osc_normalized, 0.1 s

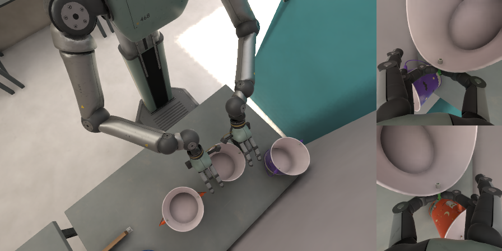R 609 -154 123, 54 2 -84, 83 -16 53, 4, tips 0 -12 129, 23 78 145, 0 10 131, -23 78 145. L 631 30 123, 61 -17 -78, -78 3 -62, 4, tips 0 12 129, 23 -78 145, 0 -10 131, -23 -78 145. Base. Camera 648 -282 1029, -27 21 -94, 62 78 -1

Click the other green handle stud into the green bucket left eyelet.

[0.001, 0.004, 0.001, 0.000, 0.000, 0.000, 0.92, 0.000, -0.022, 0.013, 0.000, 0.000, 0.000, 0.000, 0.044, 0.020, 0.000, 0.000, 0.000, 0.000, 0.000, 0.000, 0.000, 0.000, 0.000, 0.92, 0.000, 0.022, 0.013, 0.000, 0.000, 0.000, 0.000, -0.043, 0.021, 0.000, 0.000, 0.000, 0.000, 0.000, 0.000]
